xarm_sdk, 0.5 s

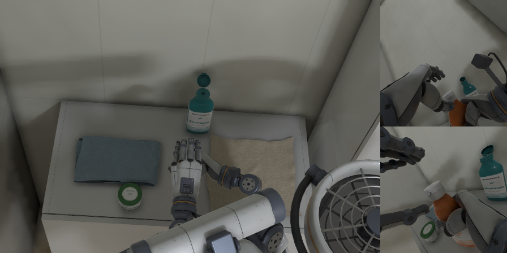R 394 -236 127, 48 81 -33, 88 -45 18, 10, tips 15 24 123, 22 50 124, 4 48 122, -12 52 121, -28 55 110. L 345 -255 238, 59 -63 -50, -34 36 -87, 70, tips 15 -4 124, 21 -89 126, 4 -90 125, -12 -90 122, -28 -91 108. Camera -162 386 1625, 35 -42 -83, -69 -72 8
right.set_servo_cartesian([393.8, -236.3, 126.7, 152.1, -68.0, 88.9])
right.set_gripper_position(86)
right.move_thumb(15.3, 24.1, 122.8)
right.move_index(21.7, 49.9, 123.9)
right.move_middle(4.1, 47.9, 122.1)
right.move_ring(-12.2, 51.6, 120.6)
right.move_little(-27.8, 54.7, 109.7)
left.set_servo_cartesian([344.9, -255.0, 238.4, -119.8, -0.3, -136.8])
left.set_gripper_position(622)
left.move_thumb(14.8, -4.1, 124.3)
left.move_index(21.0, -89.1, 125.7)
left.move_middle(4.2, -89.6, 125.3)
left.move_ring(-12.3, -90.0, 121.5)
left.move_little(-28.0, -91.4, 108.5)

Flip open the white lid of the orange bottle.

right.set_servo_cartesian([393.6, -236.5, 127.1, 152.4, -67.9, 88.6])
right.set_gripper_position(0)
right.move_thumb(16.6, 55.9, 112.6)
right.move_index(19.0, 33.2, 115.7)
right.move_middle(4.3, 45.4, 120.8)
right.move_ring(-12.1, 48.7, 119.5)
right.move_little(-25.4, 49.3, 107.7)
left.set_servo_cartesian([354.1, -263.3, 238.0, -119.8, -0.4, -136.9])
left.set_gripper_position(617)
left.move_index(20.9, -89.2, 125.7)
left.move_middle(4.1, -89.0, 125.5)
left.move_ring(-12.4, -89.8, 121.5)
left.move_little(-28.0, -91.1, 108.6)
